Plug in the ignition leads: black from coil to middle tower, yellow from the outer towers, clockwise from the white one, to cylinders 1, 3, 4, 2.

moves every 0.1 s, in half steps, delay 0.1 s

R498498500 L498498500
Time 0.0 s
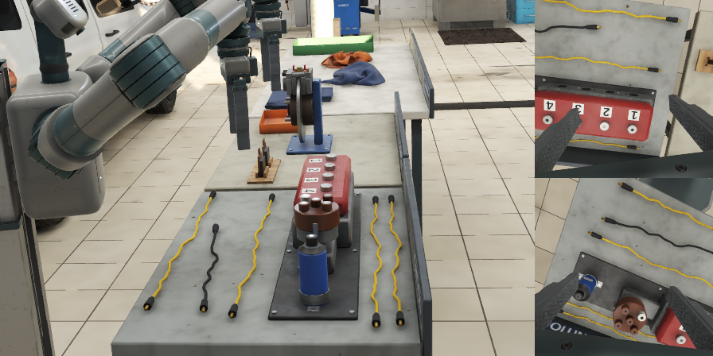C517 R478610654500600500485500599128e446558577 L496605772500600500485500599128e437552832

R498492500 L498492500
R498478500e502482502 L498478500e504484498
R496460502e502464504 L496460500e502466498
R496444502e502450504 L496444500e502452498
R496440502e504448504 L496440502e502450498
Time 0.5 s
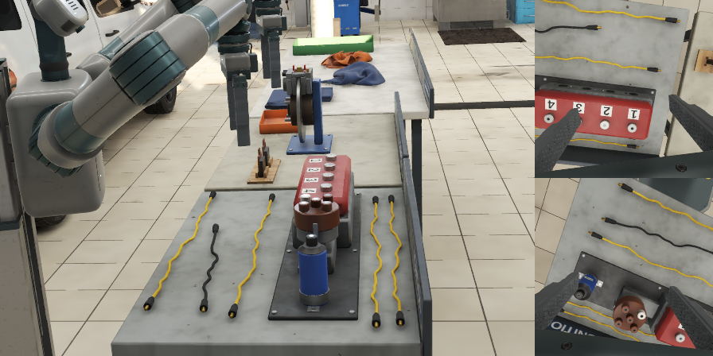C517 R478607654500600500485500599128e446555577 L496602772500600500485500599128e437550832

R498442500e504448504 L498442502e504450498
R498454500e504450502 L498454500e504452500
R498472500e504464500 L498472500e504466502
hold
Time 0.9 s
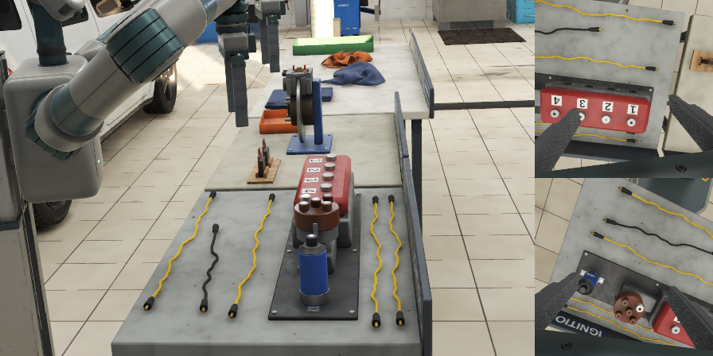C517 R478597654500600500485500599128e446546577 L496593772500600500485500599128e437541831

hold
hold
hold
hold
B498502496
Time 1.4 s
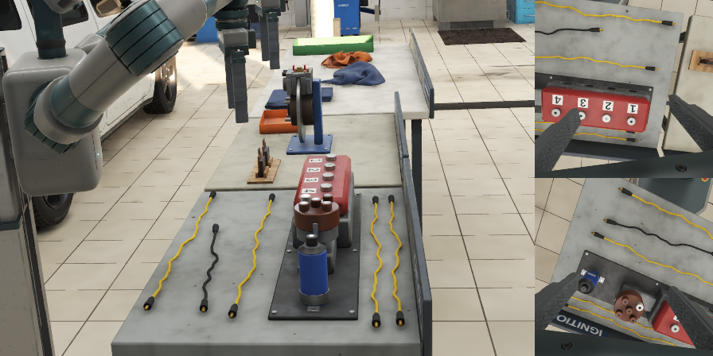C517 R478596654500600500485500599128e446544577 L496592772500600500485500599128e437538832

B492507484
B483516466
B475524450
B471528441
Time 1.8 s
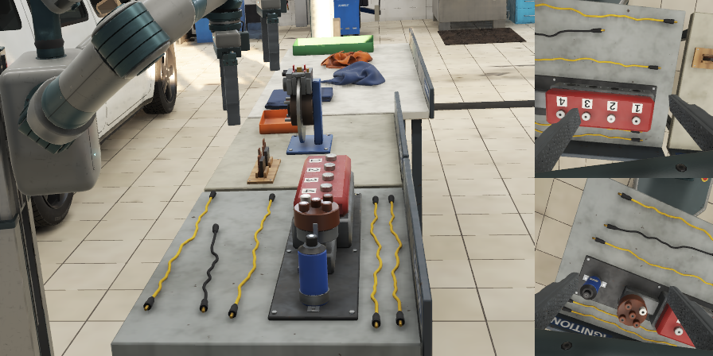C517 R473597650499600500490500599128e435544575 L496592767499600500490500600128e439538831

B470529439
B472526444
B478520456
B488512474
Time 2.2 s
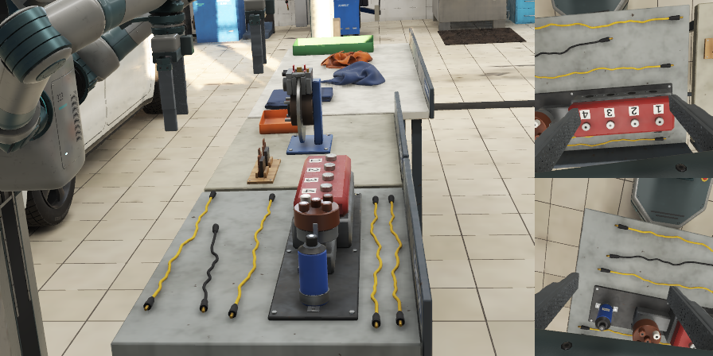C517 R445595643500600500507500600128e398544574 L489591754500600500508500600128e445538825

hold
hold
L500500498
hold
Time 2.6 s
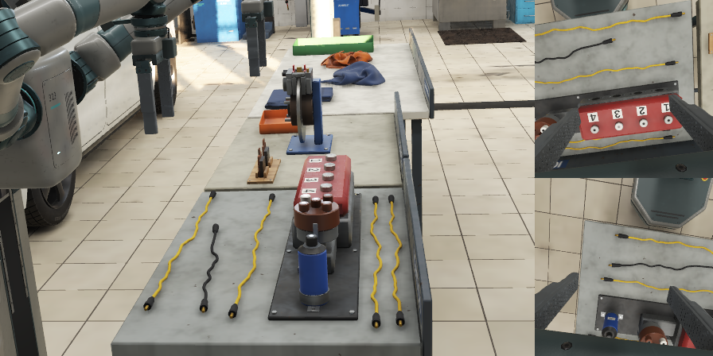C517 R441596641500600500512500599128e389544576 L489592751499600500512500599128e447538824

hold
hold
hold
hold
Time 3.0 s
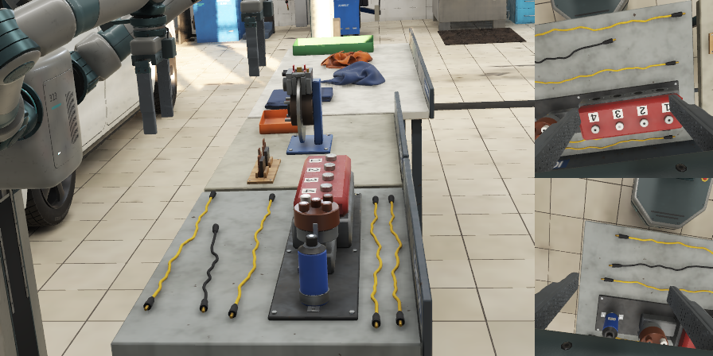C517 R440596641500600500512500599128e388544575 L488591750500600500512500599128e447538824

hold
hold
hold
R500512502498508498460 L490514499502492498460
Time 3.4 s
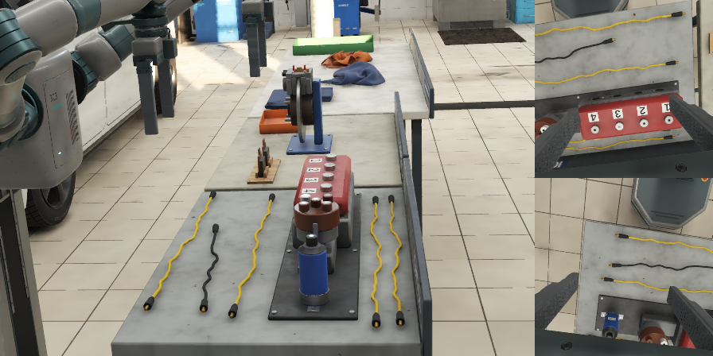C517 R440596641500600500512500599128e388544575 L488592750500600500512500599128e447538824

R504532500496516496460 L484532498504482496460
R510558499493528493460 L471560493507468491460
R514576499489536491460 L463578490509456489460
R516592498487546487460e525508505 L452596487511446487460e504496485
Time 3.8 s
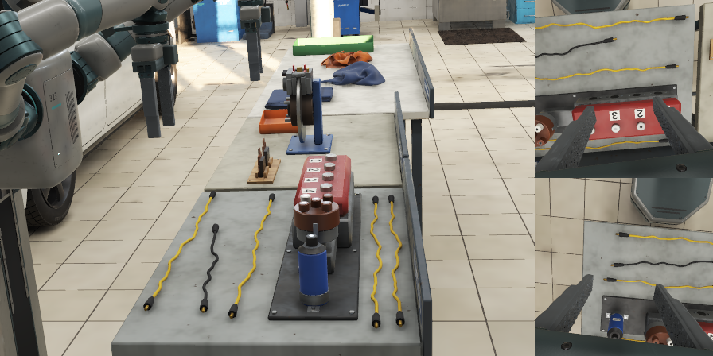C517 R441602641502600497522502597067e390546575 L485598750503600503500497600068e447539824

R518602496484550486476e534506512 L448608485512440485475e509494473
R518610496484554486500e542508516 L446614486514436484500e515494456
R518612496484556486500e553512522 L446618486514434484500e524498443
R520612498486556485500e563516527 L446618486512434485500e529502431
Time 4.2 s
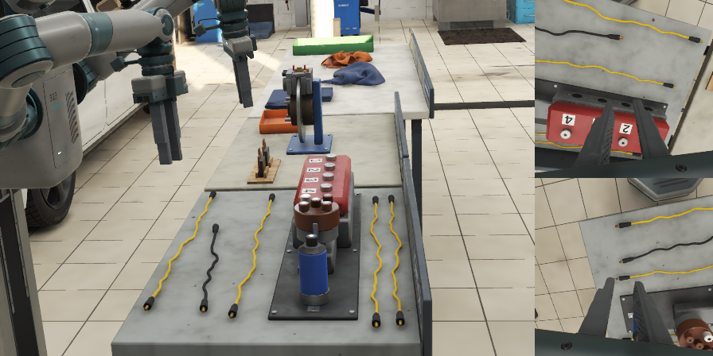C517 R444618640507599488547508588028e394546577 L478614747508599512470491595028e448538820

R520612498484556484500e572520532 L446618486512434483500
R518612498484556484500e581526540 L446618486512434483500
R516612498484556484500e585532545 L448618485514434482500
R516612498484556484500e590540549 L448618485514434484500
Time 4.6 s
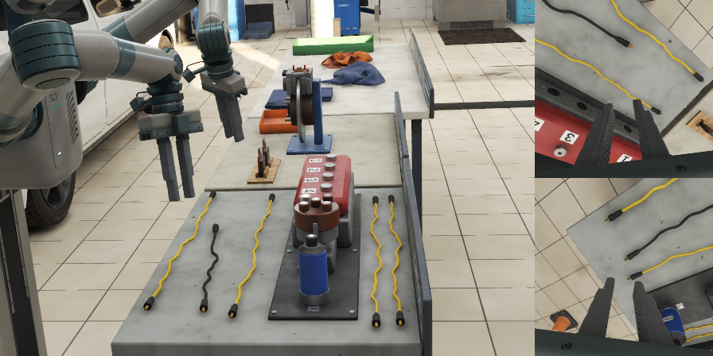C517 R448637639509597476574510567028e406549582 L470635745511596524435489575028e453538807

R516614498484556484500e592550552 L450620485514434484500
R516614498484556484500e592564554 L452620487512434483500
R516612498486556485500e583592543 L452620487512434483500
R514606500486552485500e572598534 L457614489512438483500
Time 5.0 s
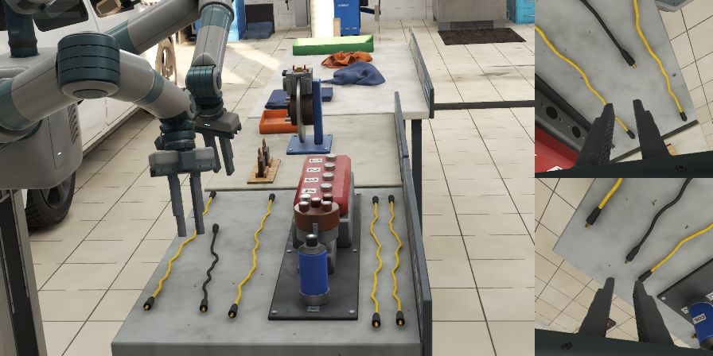C517 R451660639507593463594507534028e425560593 L460658741508592538408492539028e462547783

R510598499487548487500 L463606490510444485500
R506582501489540487500 L471590493509452487500
R504566502491532489500 L479574496507462489500e522578465
R500548502495520492500 L488554499503476494500e521572492
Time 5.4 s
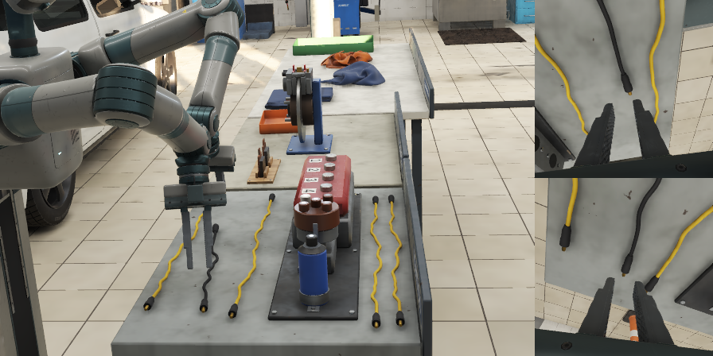C517 R453675638502589455600503509028e433572598 L455674740502589545401497510028e465557772

R500534502 L492538501e517560504
R498518502 L496520500e511538509
R498508502 Le504518504
hold
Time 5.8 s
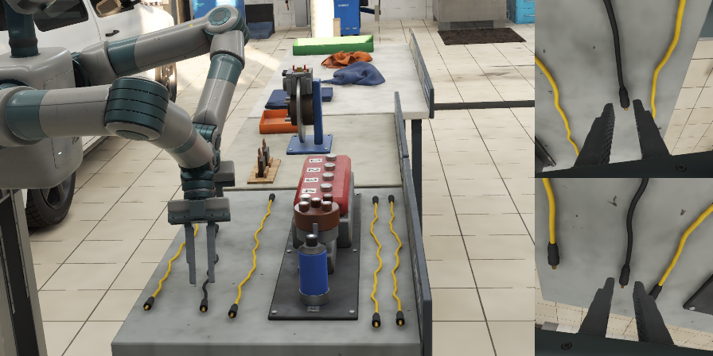C517 R454682638500588453600500500028e436578600 L454682739500588547400500499028e468567771

hold
L498498502500500500500
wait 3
R498496502 L496498504
R498494504
hold
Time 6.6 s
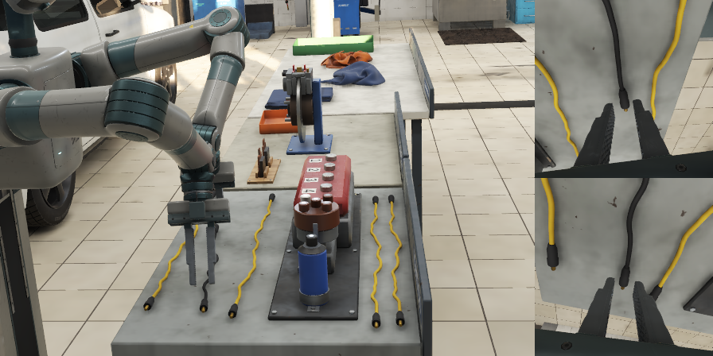C517 R454682638501588453600500501028e436578600 L454682739500588547400500500028e468567771

L498498502
hold
hold
R498508496 L498508504
R499520490e495530487 L499518510
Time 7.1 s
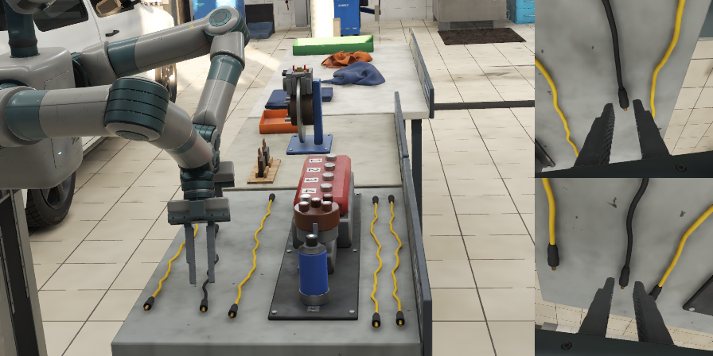C517 R454682639501589453600500501028e436577600 L453682740500588547400500500028e468567771

R498532482e490552479 L500530516
R500538480498500500500e490552479 L500536520e510540515
R500536480 L498534520e513550527
R498530484 L498530518e511548525
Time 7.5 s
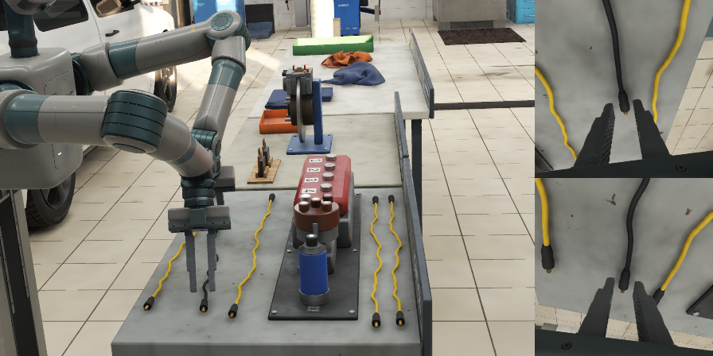C517 R454686636500588453600500500028e434584597 L454686741500588547400500500028e469571772

R499522490 L498522514e508538521
R497516492 L499516510
R499510494 L499510508
R498508496 L499508506
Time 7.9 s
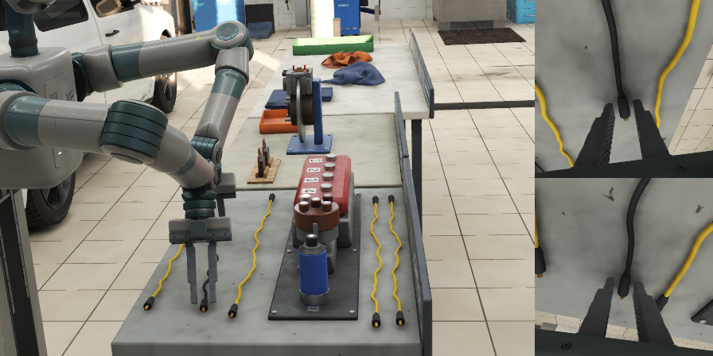C517 R454691634500588453600500501028e434587596 L453691744500588547400500499028e470577776

hold
hold
hold
R498498502500500500472 L498498502500502500472
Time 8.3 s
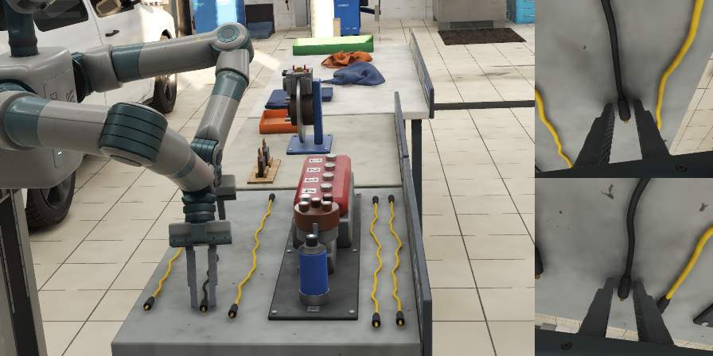C517 R454692633500588453600500501028e434588596 L454692744500588547400500500028e471578776

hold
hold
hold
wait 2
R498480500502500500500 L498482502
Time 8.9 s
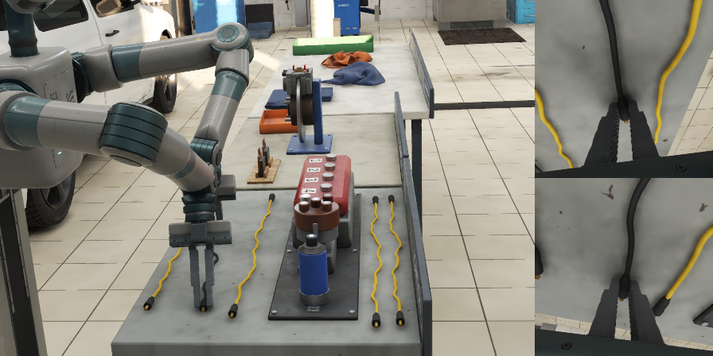C517 R454692633500588453600500501015e434588596 L453692745500588547400500500014e471578776

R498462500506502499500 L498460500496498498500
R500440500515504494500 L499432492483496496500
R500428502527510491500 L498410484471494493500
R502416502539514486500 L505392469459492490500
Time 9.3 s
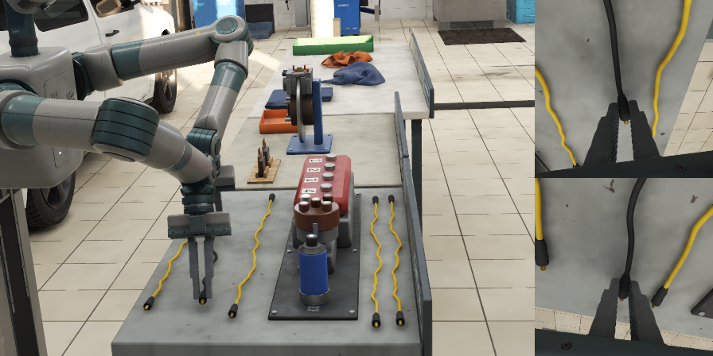C517 R454685633502592460600498498015e428583589 L454683743501591540400502499016e469570782

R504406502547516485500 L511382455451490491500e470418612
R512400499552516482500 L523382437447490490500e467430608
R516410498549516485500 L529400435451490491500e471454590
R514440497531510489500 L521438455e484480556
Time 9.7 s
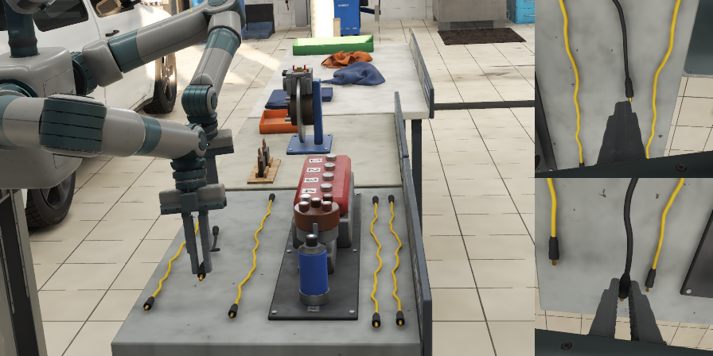C517 R455671633507598483599491489015e412578577 L456666735505599516400506493000e466560796

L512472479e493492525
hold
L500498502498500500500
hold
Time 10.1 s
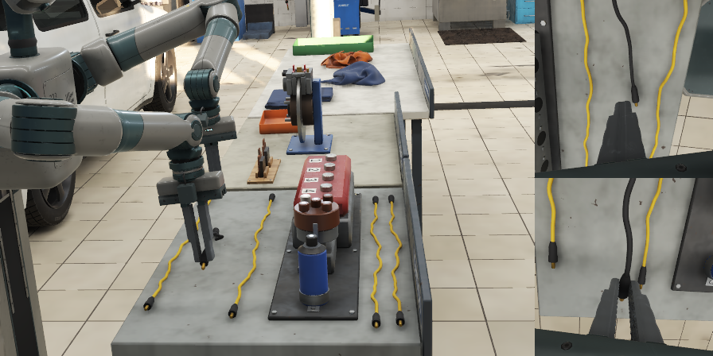C517 R457666632510599493598489484015e402577570 L459660731506600506401507490000e463557803

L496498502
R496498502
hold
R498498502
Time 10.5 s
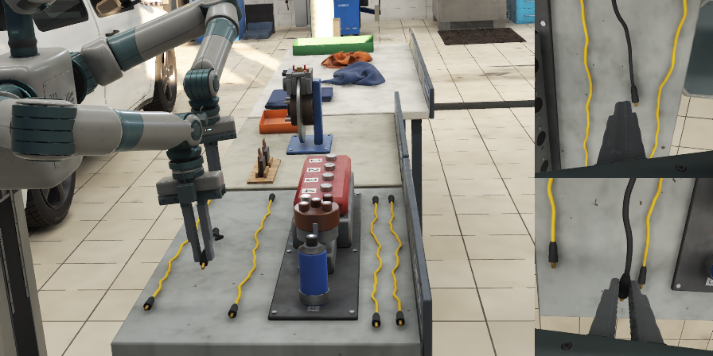C517 R457666632510599492598489484015e402577570 L459660731506600506401507490000e463556803

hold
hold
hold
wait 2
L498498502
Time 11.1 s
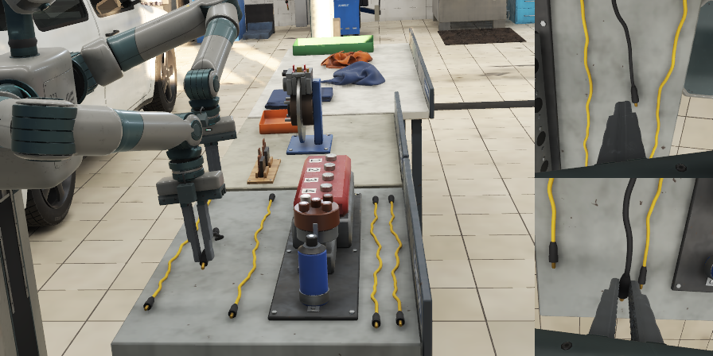C517 R457666632510599492598489484015e402577571 L458660731506600506401507490000e463557803

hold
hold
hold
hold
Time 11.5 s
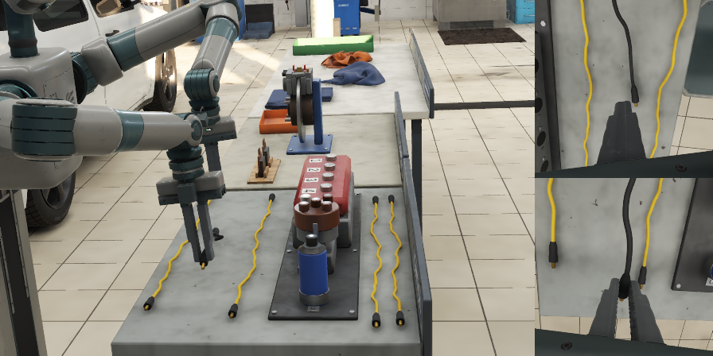C517 R457666632510599492598489484015e402577571 L459660731506600506401507490000e463556803

L496500502500500500528
L492510505506500501500
L488524505517500504500
L485544506529500507500
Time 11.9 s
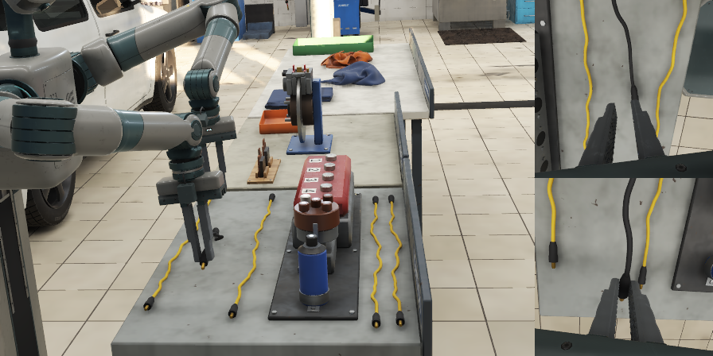C517 R457666632510599492598489484015e402577571 L458661731506600508401507490028e464557801

L483560506539498510500
L485570506545498511500
L487572505545498511500
L490564505541500510500
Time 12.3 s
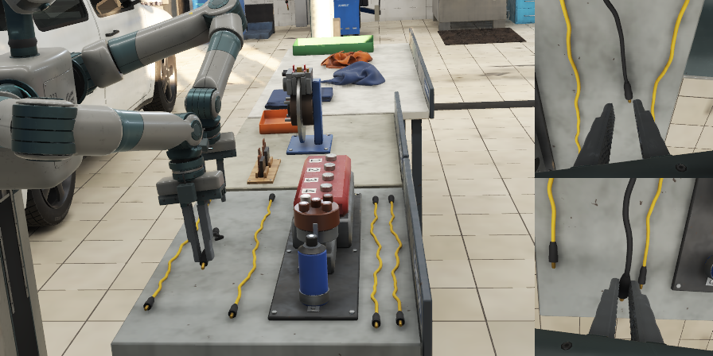C517 R457666632510599492598489484015e402577571 L456670732501596526401503490028e467562787

L492554505533500507500
L496540502e504540441
L496530502508500501500e500522464
Le500512486
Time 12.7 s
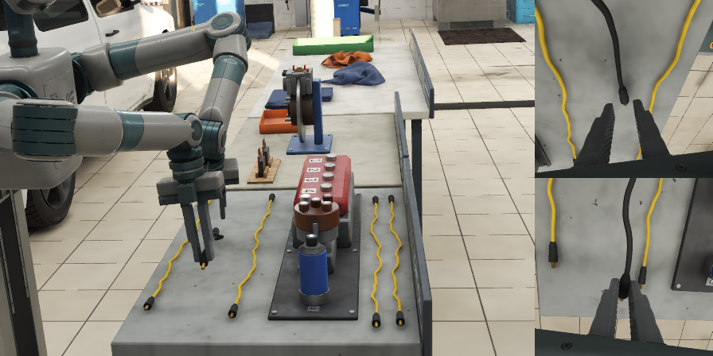C517 R457666632510599492598489484015e402577571 L455681732495588546400500490028e469572769

L498508502
hold
hold
hold
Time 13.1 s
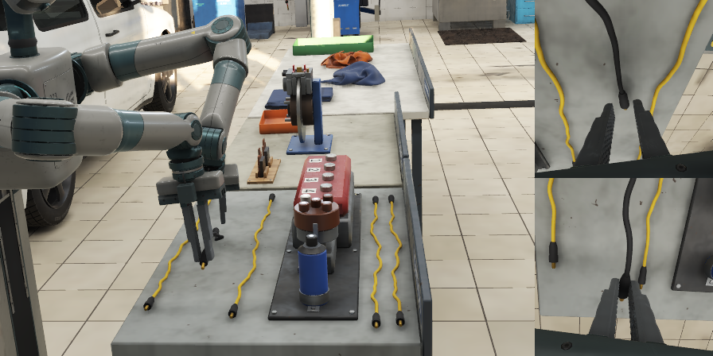C517 R457666632510599492598489485015e402577571 L455682732496588547400500490028e469573769

hold
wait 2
L497512510
L498528516500498500500
L496538523
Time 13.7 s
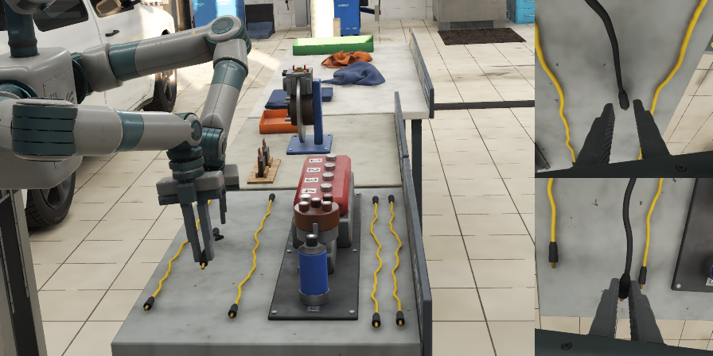C517 R457666632510599492598489484015e402577571 L455683732496588547400500490028e469573769

L498538522
L498530520
L496524517
L497518510
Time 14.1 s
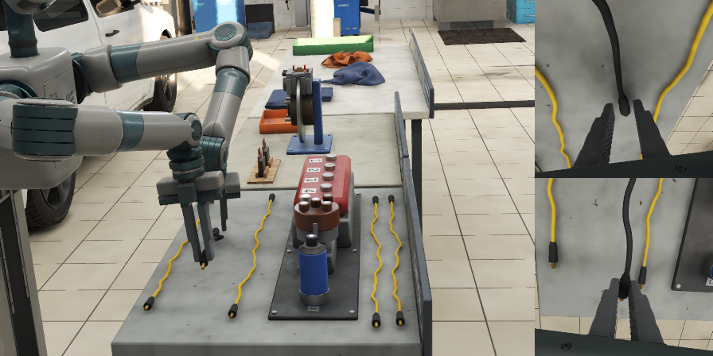C517 R457666632510599492598489484015e402577571 L455689736495588547401500489028e470577771

L497514508
hold
hold
hold
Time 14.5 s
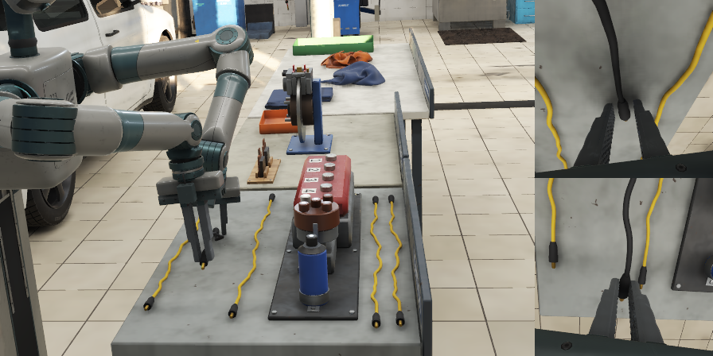C517 R457666632510599492598489484015e402577571 L454692737495588547401500490028e470579771

hold
L498498502500500500472
hold
hold
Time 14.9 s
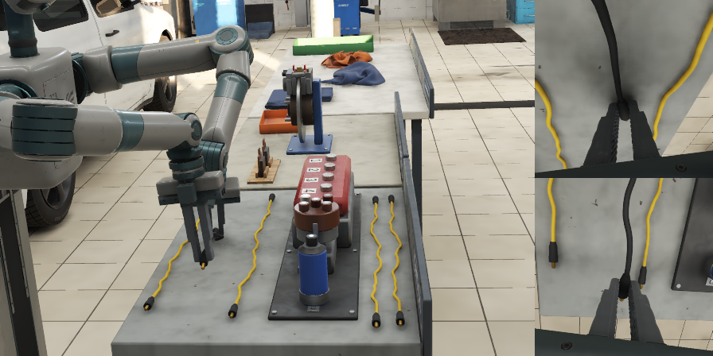C517 R457666632510599492598489484015e402577571 L454692737495588547401500490015e470579771

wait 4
R512488499 L498482502
R524478495504502498500 L500462500496498498500
R533470492512504495500 L499434494485496496500
R535468492521506492500 L501414488471496493500
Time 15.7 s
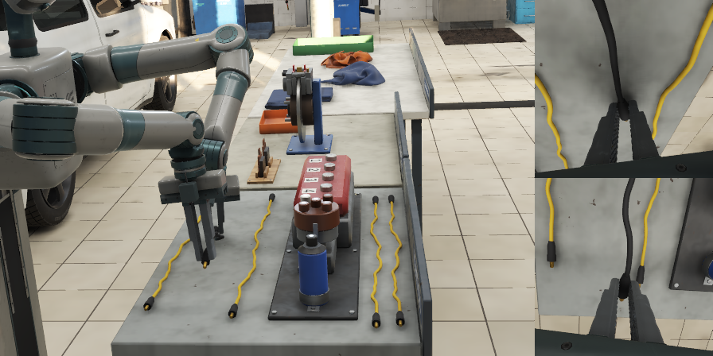C517 R459664632510599493598489484015e402577571 L454690737495588546401500489015e470578772

R540466494529510491500 L503396474459494490500e484416594
R543464491535512488500 L510386463452492487500e477414607
R549462493537512486500 L520384446448492487500e473424603
R553464490539512486500 L533388434446492486500
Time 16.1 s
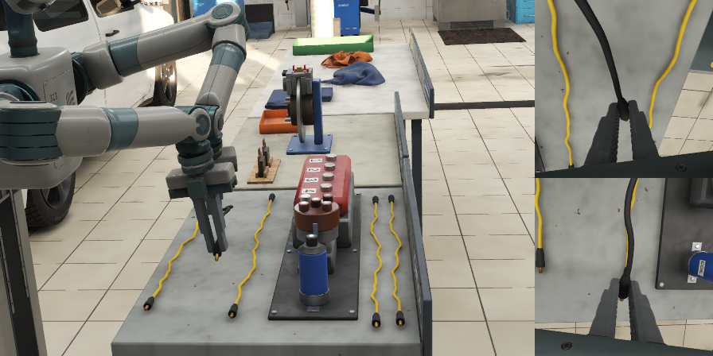C517 R466658630515598509596487476015e393579566 L456671732500597524401504485015e466561791

R555462490541512486500 L550396420444492486500
R555464490541514486500 L561406413442492486500
R557464492543514485500 L573418408440492486500
R560464494542514483500 L580426405440492484500e492520561
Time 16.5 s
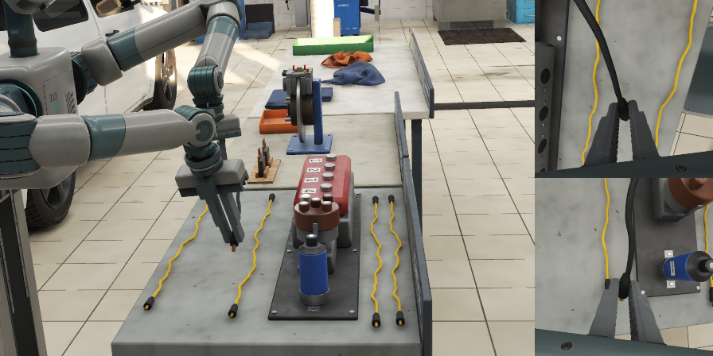C517 R476653628524592531593487466015e387583563 L464654718508599492402506479015e463556805

R560466496542514483500 L588436404440492484500e497532549
R562466495540514484500 L592442402440492482500
R562470497541514486500 L596450403440492482500
R564472499543514485500e502522500 L598454405440492482500
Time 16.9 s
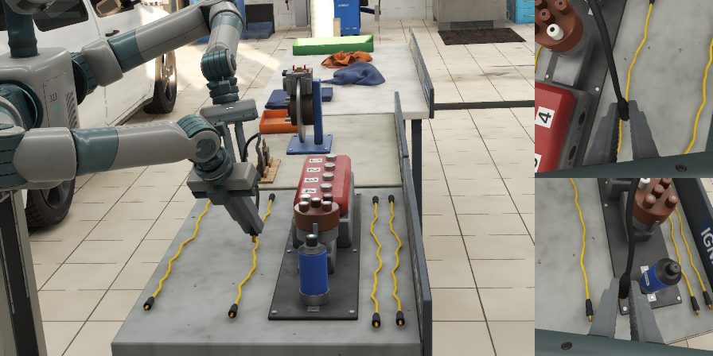C517 R485648627534581547589488457015e384586562 L477645704516592464404506473015e462560811

R564476501543516485500e508526501 L603462406440492484500
R564478501541516486500 L605468408440492484500
R563482505541514486500 L607478412442492484500e521606492
R561486509539514486500 L606488416444492484500e520622484
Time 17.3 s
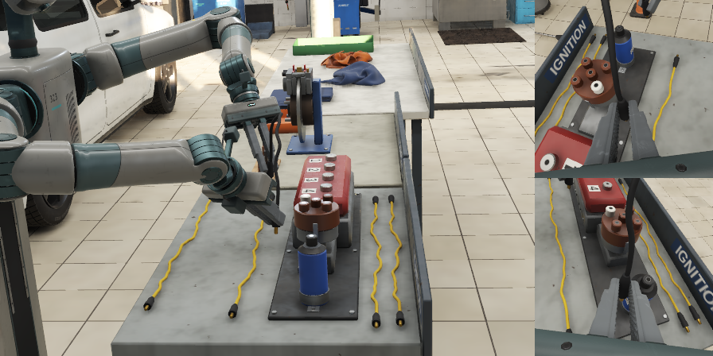C517 R496644627544565562585493447015e385591562 L495638687526573436406504466015e465572813

R556492512533512486500 L593498428452492487500e518622476
R550498515525510489500 L574506440461494488500
R540502518515506494500 L551510452
R530502521 L532510462e508544465
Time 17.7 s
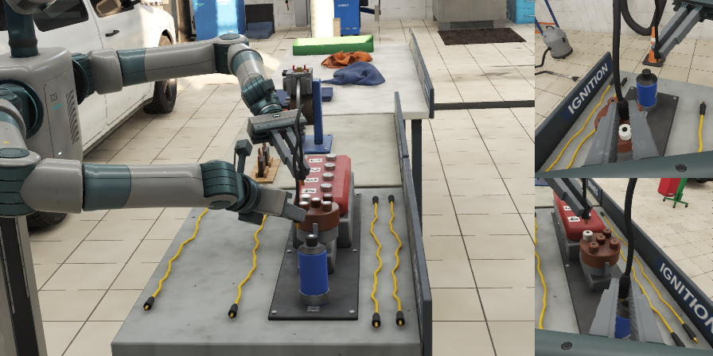C517 R507643628553548570581499441015e388597563 L511636674533550420408501462015e468590810

R520500518 L516506476496498498500e507512471
hold
hold
hold
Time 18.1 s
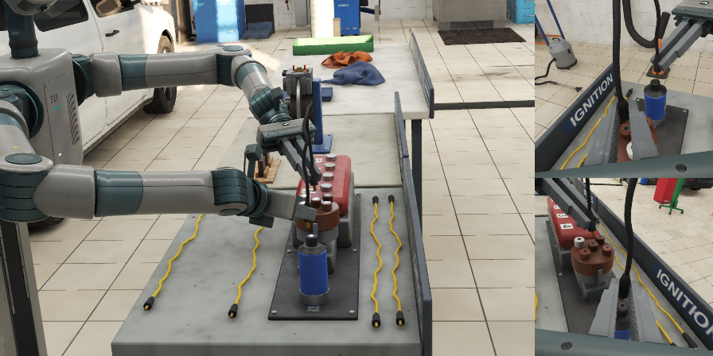C517 R511644631554545571580500440015e392600564 L516638669535545418408500461015e469596806

hold
hold
R502508502 L500510502
R506518501 L502520502
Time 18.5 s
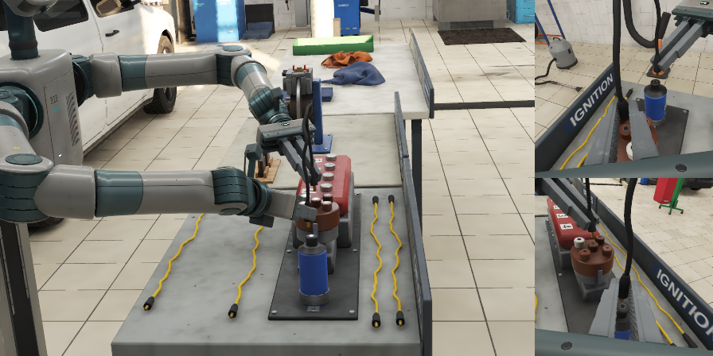C517 R511643631554545571580500440015e392600564 L516638669535545418408500461015e469596806

R506522501 L502526502
R502522502 L500522502
R498520502 L498520502
R496520502 L496520502
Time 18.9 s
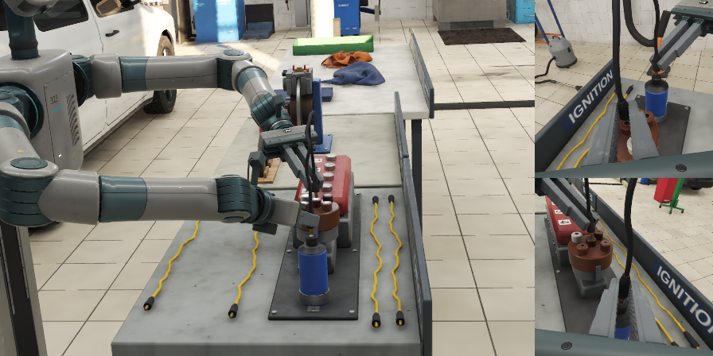C517 R512648631554545571580500440015e393602565 L517642669535545418408500461015e469599806

R498526502 L496528502
R498534502 L496540502500500500500
R498536502 L498550502
R498536502 L498556502
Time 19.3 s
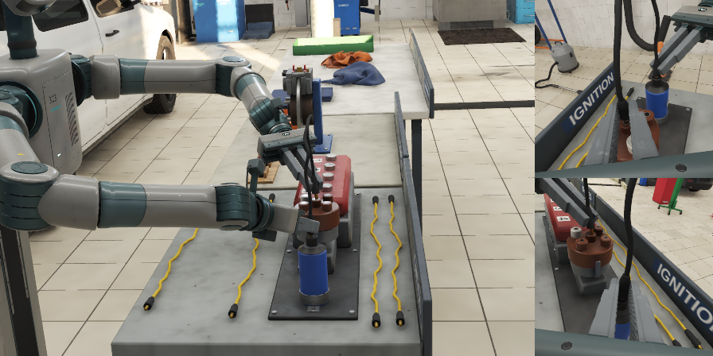C517 R512650631555544571580499439015e393604566 L516643669537541417408502461015e468604806

R498534504
R498528504
R498514504 L500546500e508472481
R498504504 L500534498e508462483
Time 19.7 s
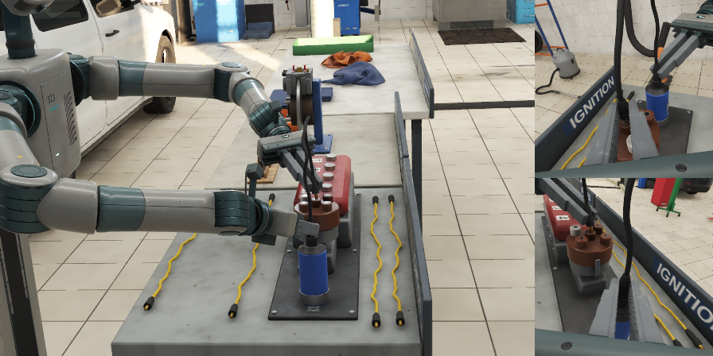C517 R512652631556543571579499439015e394606566 L516643670537538415408502461015e468608807

R498498504 L500528498
R498494502 L498522498
R498492502
L498522500
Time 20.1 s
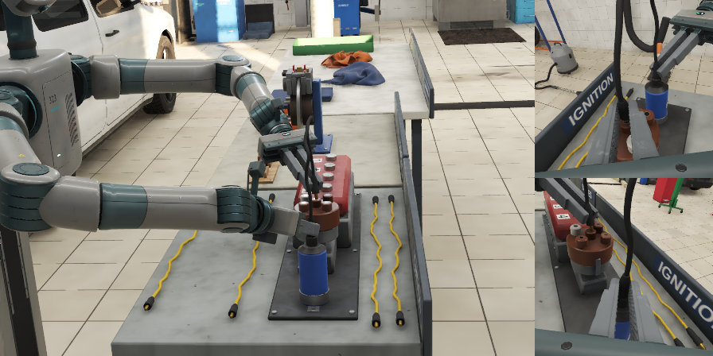C517 R512652631554545571580500440015e394605566 L517643669536542416408501461015e468603807

hold
hold
L498504500
L498486500
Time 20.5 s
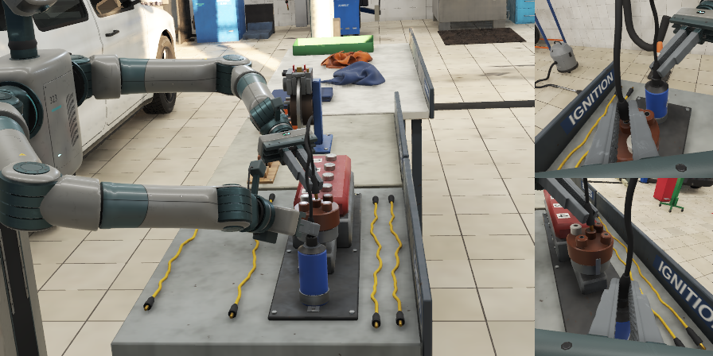C517 R512652631554545571580500440015e394604566 L517643669536542417408501461015e468602807

L496474500
L494466501
L492472501500502500500
hold
